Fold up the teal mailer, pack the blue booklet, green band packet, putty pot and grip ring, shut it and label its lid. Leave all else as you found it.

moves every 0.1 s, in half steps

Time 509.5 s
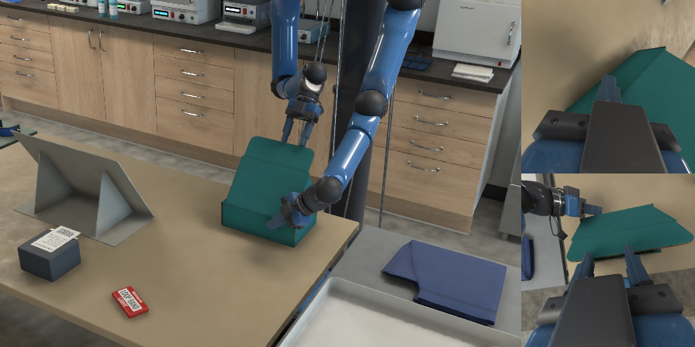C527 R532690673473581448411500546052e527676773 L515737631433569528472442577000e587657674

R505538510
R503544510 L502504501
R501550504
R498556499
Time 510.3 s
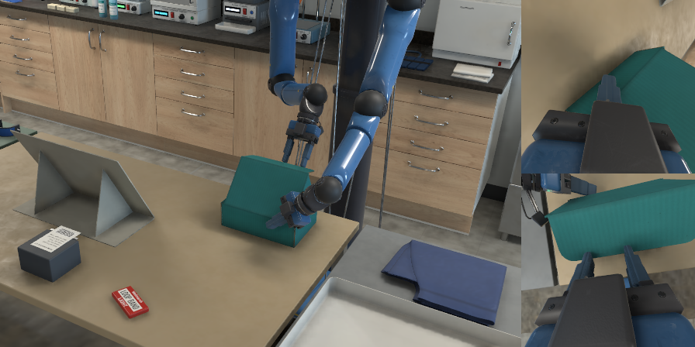C527 R533709676473581448411500546052e525676781 L515737630433569528472442577000e588657674

R491558484
R490556481
R491548482
R492534487
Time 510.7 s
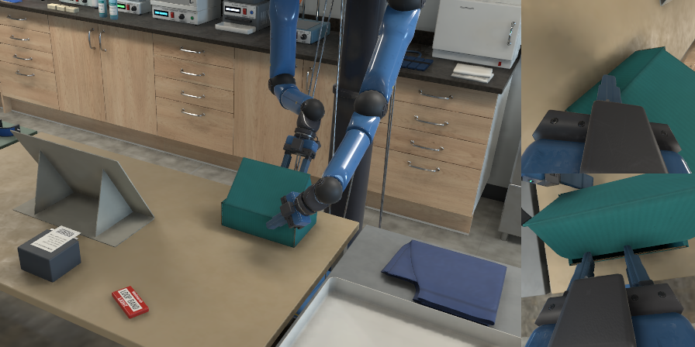C527 R531720673473581448411500546052e525676780 L515737630433569528472442577000e588657674

R500492500
R507452515
R512426521
R512418521
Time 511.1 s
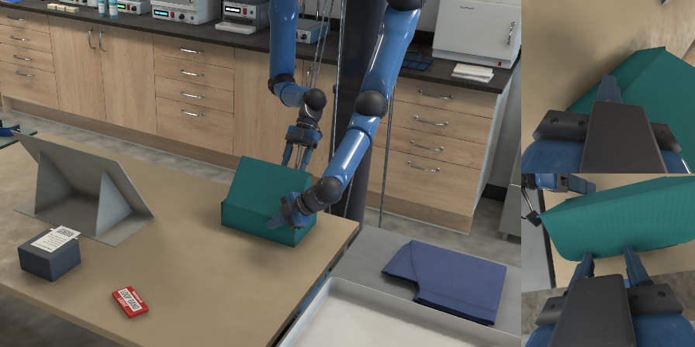C527 R533709676473581448411500546052e525676781 L515737630433569528472442577000e588657674

R510424519503494503500
R508436513507482511500
R501454498516456527500
R493472485524434540500
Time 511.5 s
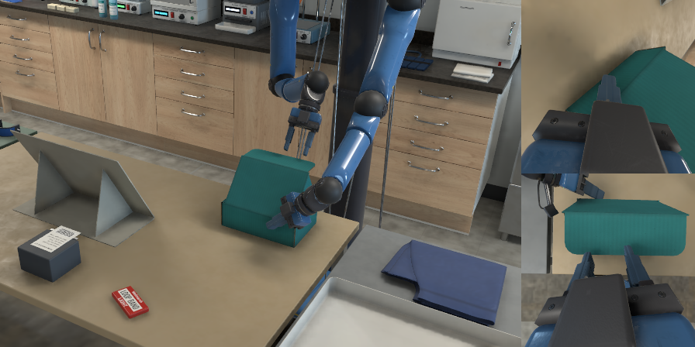C527 R534697677474581448404484523052e525676779 L515737630433569528473442577000e588657674

R487482476526424547500
R486486474527420550500
R488484474529418551500
R487484476529420551500
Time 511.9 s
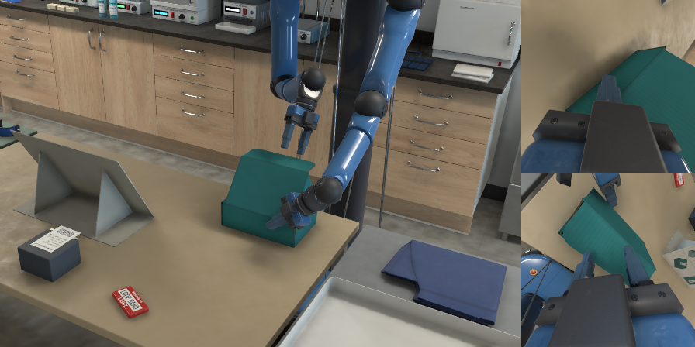C527 R531694671474582450422451461052e527676773 L515737630433569528472442577000e588657674

R487484476527420550500
R487486476526424545500
R492492487517452529500
R498496495
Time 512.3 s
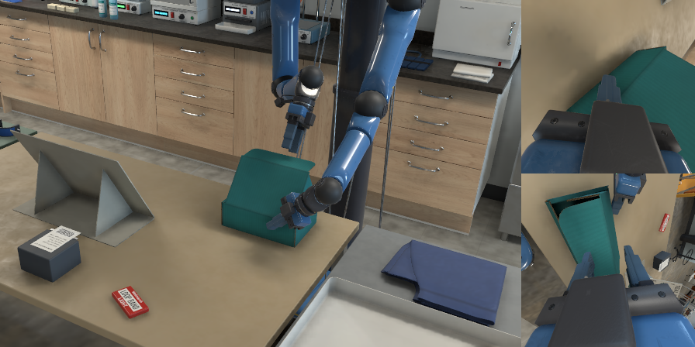C527 R529692667474583451462444426052e528675768 L515737630434569528472442577000e588657675

hold
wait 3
R499500502
R501498504 L499500502
R501498503
